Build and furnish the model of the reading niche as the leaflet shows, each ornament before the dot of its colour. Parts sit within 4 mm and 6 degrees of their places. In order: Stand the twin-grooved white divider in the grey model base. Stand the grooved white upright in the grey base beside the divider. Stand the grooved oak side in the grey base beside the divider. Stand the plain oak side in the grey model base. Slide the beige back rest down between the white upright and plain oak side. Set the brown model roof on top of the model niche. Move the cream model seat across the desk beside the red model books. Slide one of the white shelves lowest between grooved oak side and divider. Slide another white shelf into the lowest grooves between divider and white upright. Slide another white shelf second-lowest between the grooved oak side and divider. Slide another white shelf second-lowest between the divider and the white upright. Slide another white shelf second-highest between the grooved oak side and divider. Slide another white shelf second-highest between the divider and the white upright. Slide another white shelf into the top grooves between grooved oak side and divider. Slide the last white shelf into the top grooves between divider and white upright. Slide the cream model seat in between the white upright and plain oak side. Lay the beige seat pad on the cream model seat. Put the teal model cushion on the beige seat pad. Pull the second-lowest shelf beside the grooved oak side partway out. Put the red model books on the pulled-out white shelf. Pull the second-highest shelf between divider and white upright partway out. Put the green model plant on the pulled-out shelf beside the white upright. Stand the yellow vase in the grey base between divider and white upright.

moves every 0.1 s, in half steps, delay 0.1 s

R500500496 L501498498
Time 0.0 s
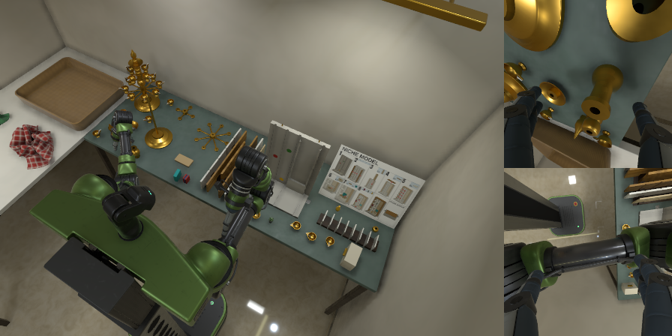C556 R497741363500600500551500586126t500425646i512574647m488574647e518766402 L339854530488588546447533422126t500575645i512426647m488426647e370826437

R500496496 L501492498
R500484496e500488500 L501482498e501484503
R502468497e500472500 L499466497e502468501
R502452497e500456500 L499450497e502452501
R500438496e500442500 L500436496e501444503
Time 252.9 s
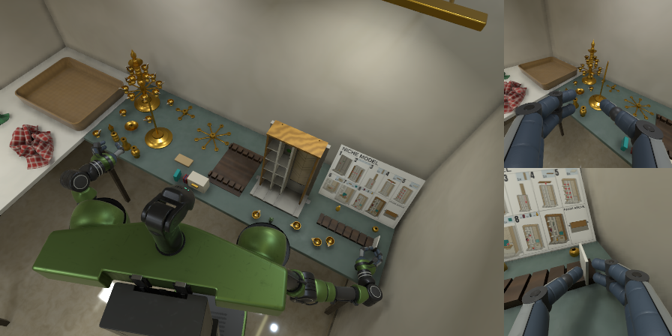C556 R663857376562527574576505435013t500484645i512514647m488514647e564805321 L367764448489534593599501512033t500526645i512475647m488475646e386816357

R513508525
R506502513
R501500506
R501498503
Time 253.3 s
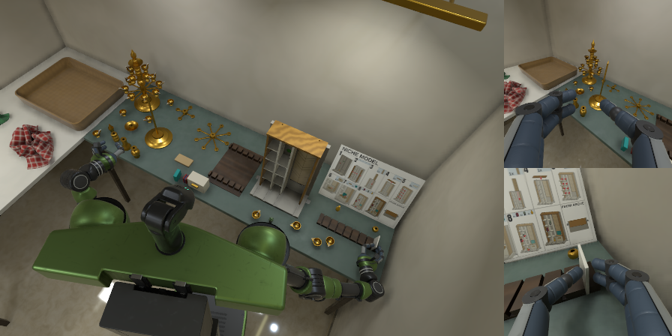C556 R665858379562528574575505435013t500484645i512514647m488514647e568802322 L367764448489534593599501512033t500526645i512475647m488475646e386816357

hold
hold
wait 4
R497496498
R496496500
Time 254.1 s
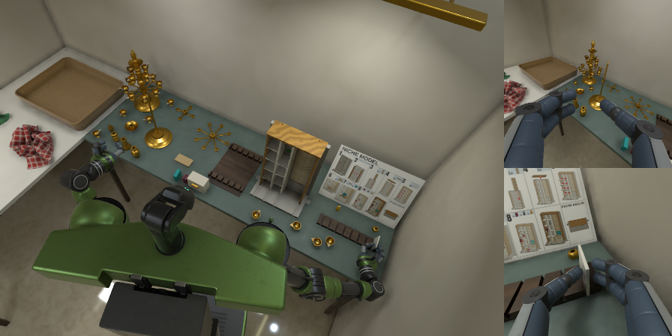C556 R665858379562528573575505435013t500484645i512514647m488514647e568802323 L367764448489534593599501512033t500526645i512475647m488475646e386816357

hold
hold
hold
Rt500503500i500496500m500496500
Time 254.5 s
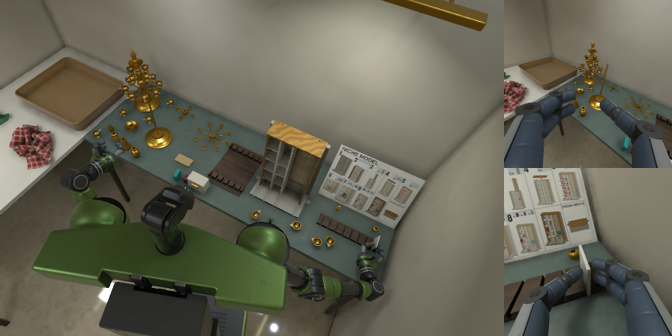C556 R665858379562528573575505435013t500484645i512514647m488514647e567802323 L367764448489534593599501512033t500526645i512475647m488475646e386816357

Rt500504500i500495500m500495500
Ri500495500m500495500
Rt500504500i500494500m500495500
Rt500504500i500494500m500495500
Rt500499500m500495500
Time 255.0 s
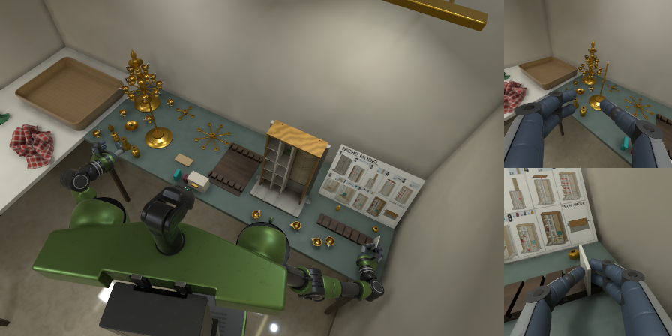C556 R665858379562528573575505435003t500488645i512508647m488509647e567802323 L367764448489534593599501512033t500526645i512475647m488475646e386816357

Rt500508496i500494496m500494497
Rt500516491i500488493m500489494
R498496496t500524487i500485491m500485491
R495478492t500521489
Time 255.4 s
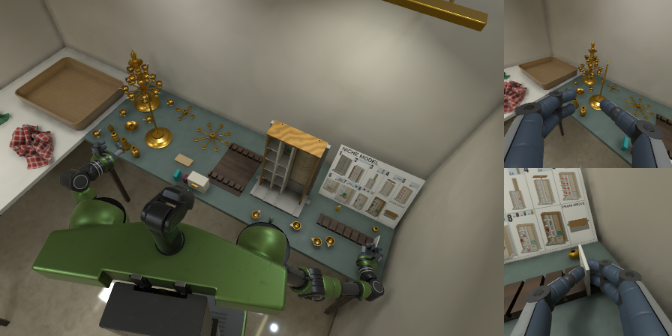C556 R665858379562528573575505435000t500489644i512506646m488506646e567803323 L367764448489534593599501512033t500526645i512475647m488475646e386816357

R490458486i500484492
R471438489496500495500
R447426498490500486500
R419426520482500477500
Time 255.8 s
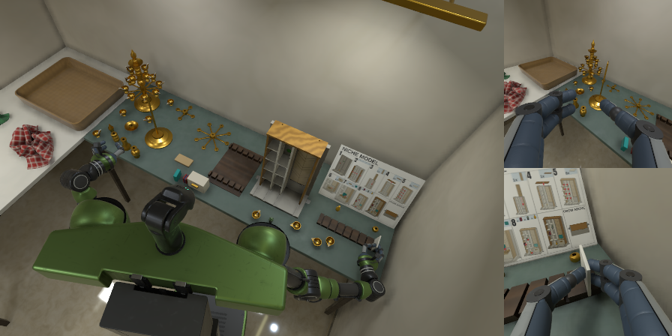C556 R664853378562528573575505435000t500490644i512506646m488506646e562806322 L367764448489534593599501512033t500526645i512475647m488475646e386816357

R398430542477500469500
R387436557475500465500
R383438563473500464500
R384438562470500465500
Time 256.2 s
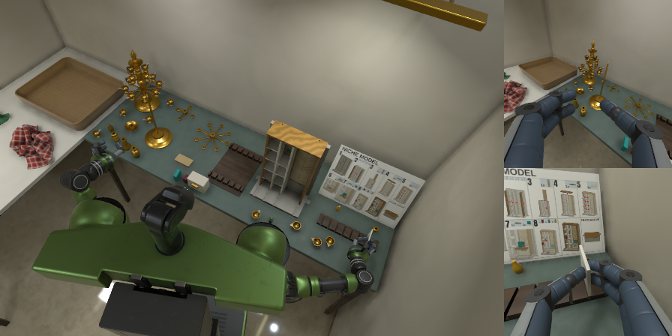C556 R649842383566528570575486435000t500490644i512506646m488506646e540816323 L367764448489534593599501512033t500526645i512475647m488475646e386816357

R383436559470498465500
R385432555470498465500
R383430554472498466500
R383430552472498466500
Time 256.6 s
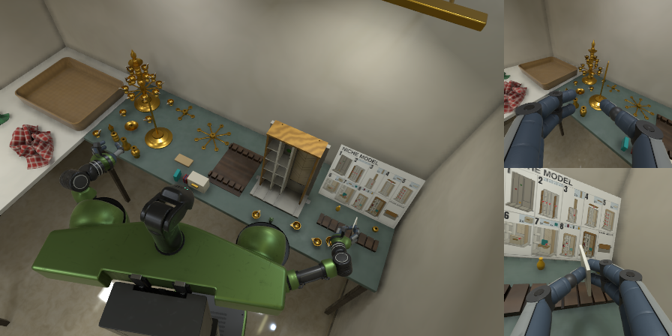C556 R628831394572526565569457441000t500490644i512506646m488506646e516820321 L366764448489534593599500512033t500526645i512475647m488475646e386816357

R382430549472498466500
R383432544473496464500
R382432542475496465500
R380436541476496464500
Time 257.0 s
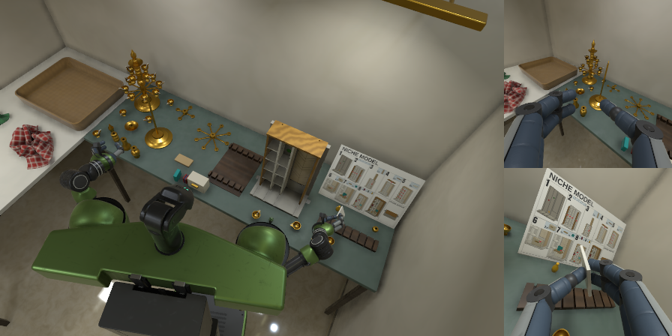C556 R608819403576522561559436451000t500491643i512507646m488507646e505819314 L366764448489534593599500512033t500526645i512475647m488475646e386816357

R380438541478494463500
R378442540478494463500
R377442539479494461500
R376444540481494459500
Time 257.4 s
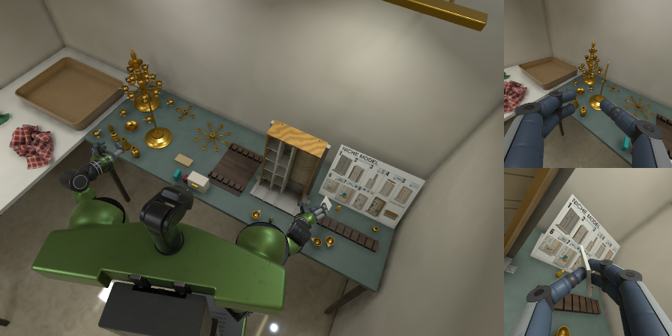C556 R591810409578515561546421460000t500491643i512507646m488507646e502818307 L366764448489534593599500512033t500526645i512475647m488475646e386816357

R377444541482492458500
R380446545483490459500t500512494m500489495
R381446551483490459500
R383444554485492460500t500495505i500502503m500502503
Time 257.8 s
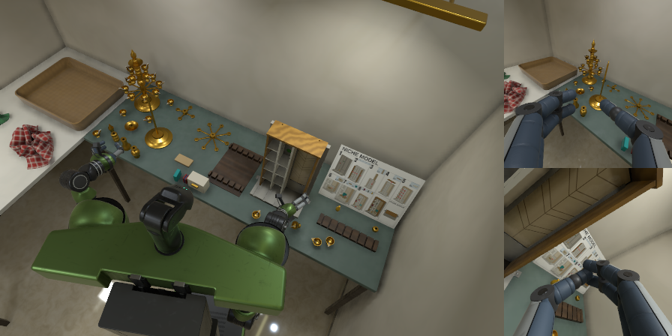C556 R568800417577502564525407473000t500498641i512502644m488502644e509818301 L366764448489534593599500512033t500526645i512475647m488475646e386816357

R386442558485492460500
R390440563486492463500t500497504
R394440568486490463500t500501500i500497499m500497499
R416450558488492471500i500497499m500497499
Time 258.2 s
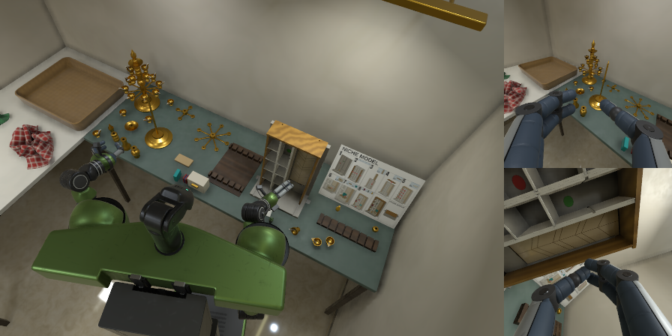C556 R549791427573491567505402482000t500494645i512504647m488504647e514819313 L366764448489535593599500512033t500526645i512475647m488475646e386816357

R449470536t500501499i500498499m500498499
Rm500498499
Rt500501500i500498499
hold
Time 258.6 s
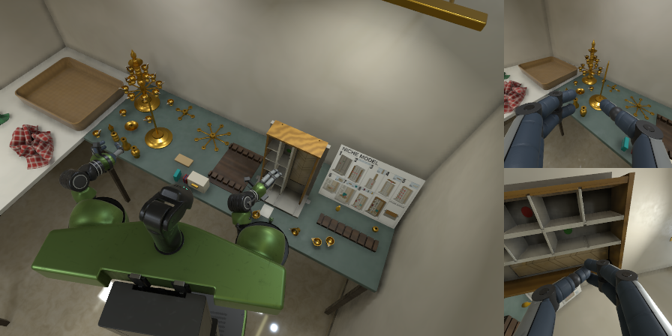C556 R540786433571487570495401486000t500495644i512503647m488504646e513820319 L366764448489535593599500512033t500526645i512475647m488475646e386816357

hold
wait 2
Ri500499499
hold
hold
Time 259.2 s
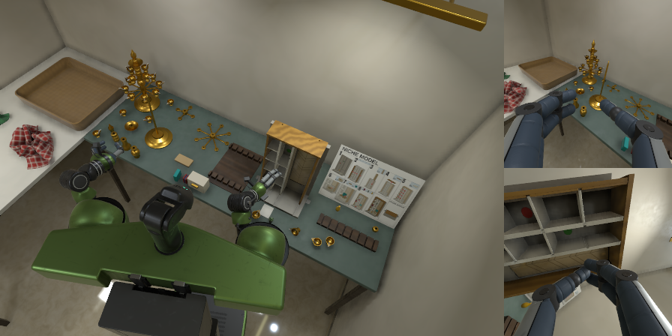C556 R540786433570487570495401486000t500495645i512503646m488503646e513820319 L366764448489534593599500512033t500526645i512475647m488475646e386816357

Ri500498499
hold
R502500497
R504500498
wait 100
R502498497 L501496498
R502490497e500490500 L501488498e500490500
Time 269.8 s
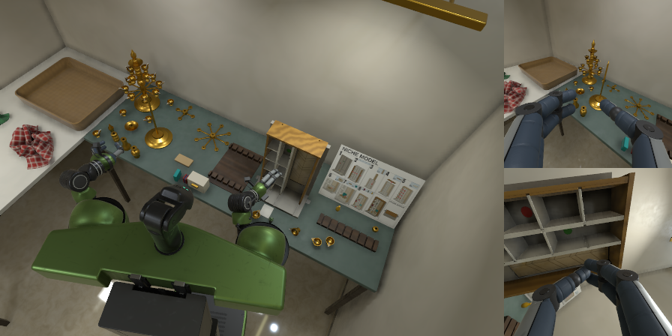C556 R540786433570487570495401486000t500495645i512503646m488503646e513820319 L366764448489534593599500512033t500526645i512475647m488475646e386816357

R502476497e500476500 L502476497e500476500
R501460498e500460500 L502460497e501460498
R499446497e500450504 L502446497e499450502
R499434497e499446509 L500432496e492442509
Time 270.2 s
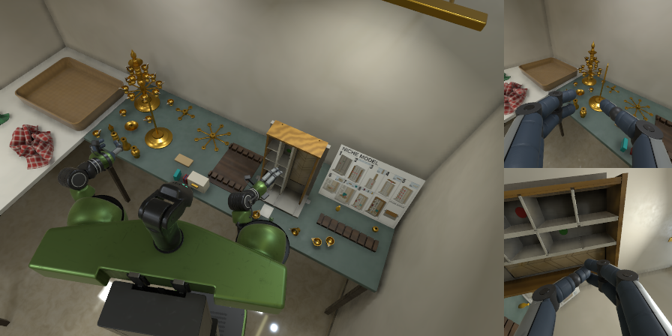C556 R540780433570487570495401486000t500495645i512503646m488503646e513814319 L366759448489534593599500512033t500526645i512475647m488475646e386810357

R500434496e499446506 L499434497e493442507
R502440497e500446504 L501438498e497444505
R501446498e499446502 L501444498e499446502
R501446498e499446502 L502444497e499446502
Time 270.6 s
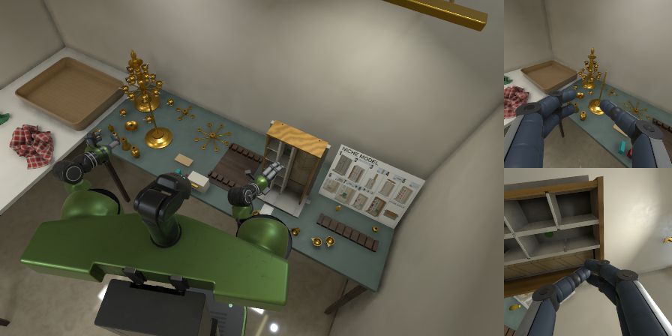C556 R540770433570487570495401486000t500495645i512503646m488503646e513806320 L366748448489535593599500512033t500526645i512475647m488475646e385801358

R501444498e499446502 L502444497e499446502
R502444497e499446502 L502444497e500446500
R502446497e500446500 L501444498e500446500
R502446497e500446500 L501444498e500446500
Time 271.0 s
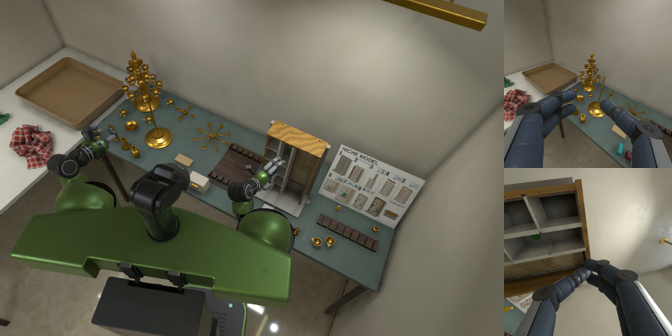C556 R540762433570487570495401486000t500495645i512503646m488503646e513799320 L366740448489535593599500512033t500526645i512475647m488475646e385794358

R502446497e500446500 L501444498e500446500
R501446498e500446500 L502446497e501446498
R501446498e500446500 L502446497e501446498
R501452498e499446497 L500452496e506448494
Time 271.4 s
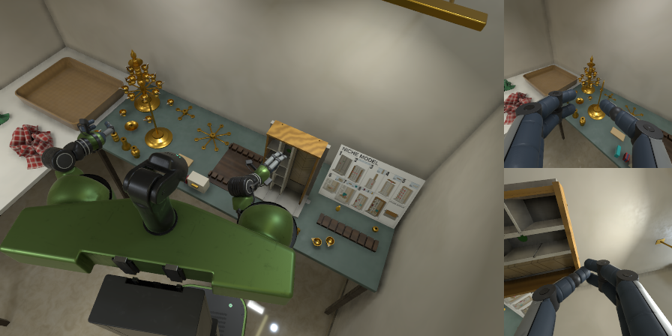C556 R540752433570487570495401486000t500495645i512503646m488503646e513788320 L366730448489535593599500512033t500526645i512475647m488475646e385783358

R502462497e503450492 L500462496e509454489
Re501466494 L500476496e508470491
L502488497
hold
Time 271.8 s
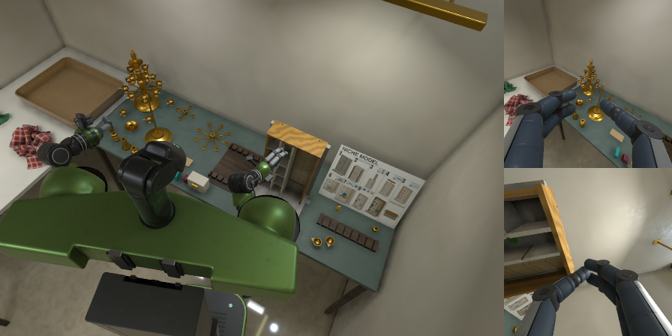C556 R540748433570487570495401486000t500495645i512503646m488503646e513781319 L366726448489534593599500512033t500526645i512475647m488475646e386777357

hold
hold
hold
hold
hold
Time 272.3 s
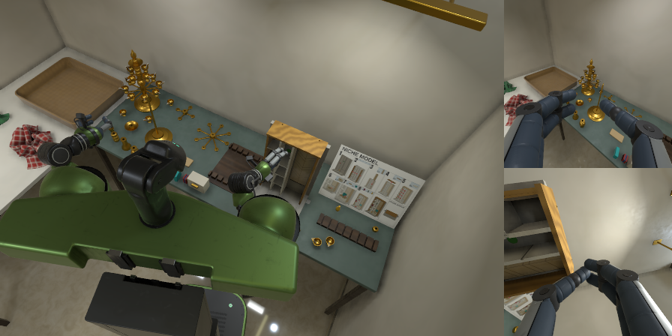C556 R540748433570487570495401486000t500495645i512503646m488503646e513781319 L366726448489534593599500512033t500526645i512475647m488475646e386777357

hold
R506518494505500508500t500500499i500499500m500499500
R513542494509498515500t500491501i500509501m500509501
R524576489516496527500t500480502i500517501m500517501
R531602481523494535500t500476501i500530500m500530500
